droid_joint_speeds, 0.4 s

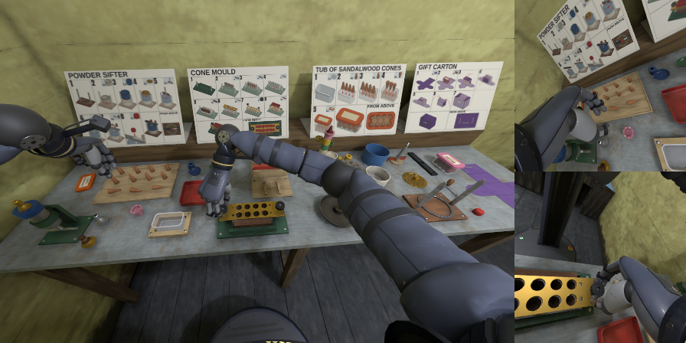R joints 74 5 -75 73 107 -94 -81, 443 71 87, 0 -1 -100, -86 52 0, 22, tips 14 27 125, 24 64 126, 7 65 125, -10 43 56, -22 42 51. L joints 107 76 -97 115 -114 77 -120, 521 377 210, 1 0 -100, -95 -32 -1, 22, tips 15 -29 124, 24 -65 126, 6 -66 125, -10 -40 66, -21 -39 59. Torso joints 615. Base. Camera 131 -8 550, 71 -7 -70, -10 -100 0

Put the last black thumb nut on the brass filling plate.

[0.00, 0.00, 0.00, 0.01, 0.00, 0.00, 0.00, 0.72, -0.005, -0.043, 0.010, 0.004, 0.028, 0.005, -0.002, 0.019, 0.005, 0.000, 0.000, 0.000, 0.000, 0.000, 0.000, 0.00, 0.00, 0.00, 0.00, 0.00, 0.00, 0.00, 0.77, 0.000, 0.000, 0.000, 0.000, 0.000, 0.000, 0.000, 0.000, 0.000, 0.000, 0.000, 0.000, 0.000, 0.000, 0.000, 0.000, 0.000, 0.000, 0.000]
